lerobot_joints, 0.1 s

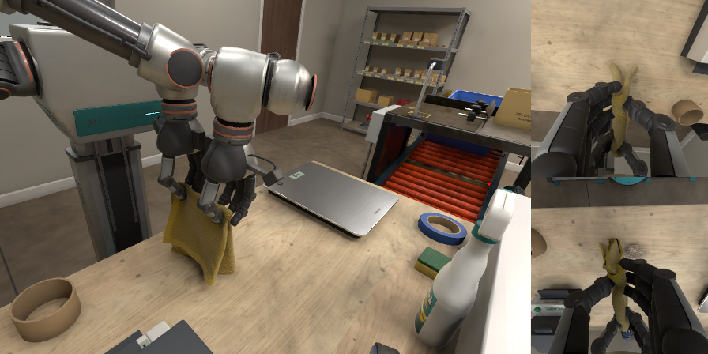R joints 125 17 -126 98 -62 63 152, 499 -62 155, 7 -2 -100, -6 100 -2, 7, tips 0 -12 145, 23 9 145, 0 13 147, -23 9 146. L joints 92 -1 -83 49 -87 99 -36, 604 -56 154, -10 -3 -99, 5 -100 2, 9, tips 0 12 145, 23 -6 146, 0 -14 147, -23 -8 147. Torso joints 712. Camera 912 -320 445, -56 68 -46, 74 67 8
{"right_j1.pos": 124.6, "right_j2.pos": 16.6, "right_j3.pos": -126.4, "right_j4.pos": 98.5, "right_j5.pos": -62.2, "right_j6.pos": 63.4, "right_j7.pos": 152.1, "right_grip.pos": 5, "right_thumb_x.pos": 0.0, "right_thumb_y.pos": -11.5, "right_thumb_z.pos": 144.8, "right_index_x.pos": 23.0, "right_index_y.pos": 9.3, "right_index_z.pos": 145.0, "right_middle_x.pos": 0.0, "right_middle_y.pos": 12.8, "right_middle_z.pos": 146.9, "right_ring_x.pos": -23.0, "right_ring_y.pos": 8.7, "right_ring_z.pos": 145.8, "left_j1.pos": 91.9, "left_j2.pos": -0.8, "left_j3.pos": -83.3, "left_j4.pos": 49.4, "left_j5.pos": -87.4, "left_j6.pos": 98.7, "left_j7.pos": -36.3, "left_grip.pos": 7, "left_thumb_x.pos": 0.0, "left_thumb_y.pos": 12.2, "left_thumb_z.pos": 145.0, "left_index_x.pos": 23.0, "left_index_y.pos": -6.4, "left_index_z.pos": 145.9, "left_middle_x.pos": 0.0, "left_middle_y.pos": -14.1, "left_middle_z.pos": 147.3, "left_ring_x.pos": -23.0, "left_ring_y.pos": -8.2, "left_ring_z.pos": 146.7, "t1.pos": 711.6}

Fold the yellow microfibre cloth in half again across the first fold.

{"right_j1.pos": 123.1, "right_j2.pos": 7.0, "right_j3.pos": -126.7, "right_j4.pos": 93.3, "right_j5.pos": -61.7, "right_j6.pos": 65.6, "right_j7.pos": 155.6, "right_grip.pos": 0, "right_thumb_x.pos": 0.0, "right_thumb_y.pos": 1.5, "right_thumb_z.pos": 138.8, "right_index_x.pos": 23.0, "right_index_y.pos": 7.7, "right_index_z.pos": 144.5, "right_middle_x.pos": 0.0, "right_middle_y.pos": 3.7, "right_middle_z.pos": 143.8, "right_ring_x.pos": -23.0, "right_ring_y.pos": 3.3, "right_ring_z.pos": 143.7, "left_j1.pos": 88.3, "left_j2.pos": 8.8, "left_j3.pos": -81.3, "left_j4.pos": 60.2, "left_j5.pos": -86.8, "left_j6.pos": 94.1, "left_j7.pos": -35.6, "left_grip.pos": 0, "left_thumb_x.pos": 0.0, "left_thumb_y.pos": 7.2, "left_thumb_z.pos": 143.0, "left_index_x.pos": 23.0, "left_index_y.pos": -5.8, "left_index_z.pos": 145.7, "left_middle_x.pos": 0.0, "left_middle_y.pos": -9.1, "left_middle_z.pos": 145.3, "left_ring_x.pos": -23.0, "left_ring_y.pos": -4.5, "left_ring_z.pos": 145.0, "t1.pos": 711.5}
